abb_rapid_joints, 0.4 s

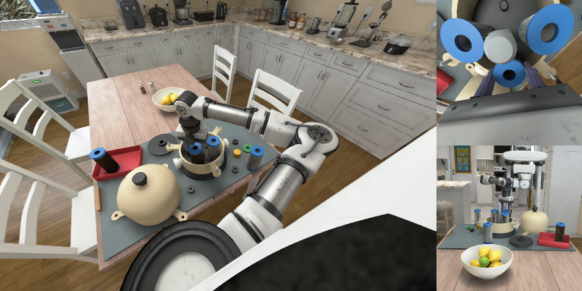R joints 78 96 -86 120 97 -91 -101, 640 -130 169, 1 -1 -100, -60 -80 0, 59. Torso joints 624. Base. Head -27 49. Camera 240 -35 652, 58 -30 -76, -45 -89 0
MoveAbsJ [78.2,95.7,-85.7,120.0,96.5,-90.8,-101.4], vmax, fine, tool0;
g_MoveTo 59.5;
Set_torso [624.1];
Set_base [0.0,0.0,0.0];
Set_head [-27.0,49.0];

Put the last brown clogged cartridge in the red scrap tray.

MoveAbsJ [78.2,97.3,-85.2,119.7,98.2,-90.6,-87.0], vmax, fine, tool0;
g_MoveTo 49.5;
Set_head [-26.9,49.0];
